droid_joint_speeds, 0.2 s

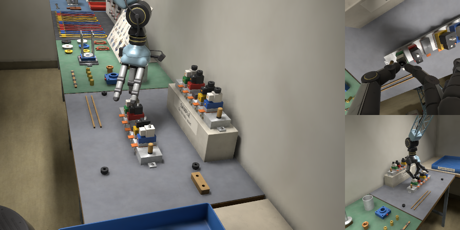R joints -1 40 -31 106 26 43 99, 649 -250 138, -3 -2 -100, -79 -61 4, 9, tips 0 -17 176, 30 124 157, 0 15 178, -30 125 157. Torso joints 529. Camera -73 -1199 681, 62 63 -47, 74 -66 9

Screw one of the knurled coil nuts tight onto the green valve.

[0.32, -0.12, 0.45, 0.03, -0.44, -0.18, -1.55, 0.94, 0.000, 0.000, 0.000, 0.000, 0.000, 0.000, 0.000, 0.000, 0.000, 0.000, 0.000, 0.000, 0.000]
